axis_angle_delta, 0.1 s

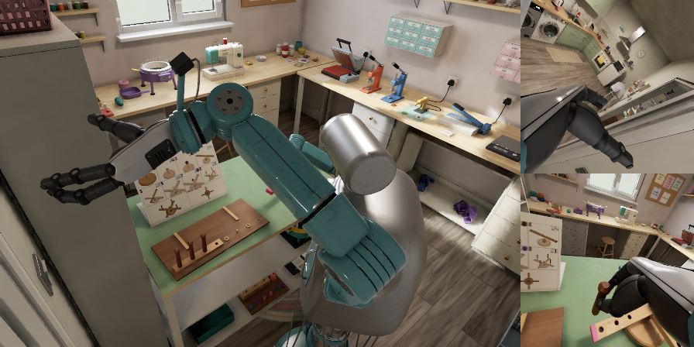R 399 -497 240, 40 15 -90, 35 -94 0, 4, tips 15 33 124, 16 59 125, 7 45 64. L 476 414 867, 100 5 -7, 7 -94 34, 96, tips 15 12 123, 21 -106 124, 4 -106 125. Base. Camera 141 712 1120, 19 -77 -60, -97 -26 3

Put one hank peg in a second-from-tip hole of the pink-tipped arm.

right position: -2.4 -4.8 0.5; rotation: -0.02 0.05 -1.00 9.0; gripper: 0.0; thumb: 0.2 1.4 -0.4; index: 0.3 -1.3 -0.5; middle: 0.0 0.0 0.0
left position: 0.0 0.0 0.0
base: 0.0 0.0 0.0
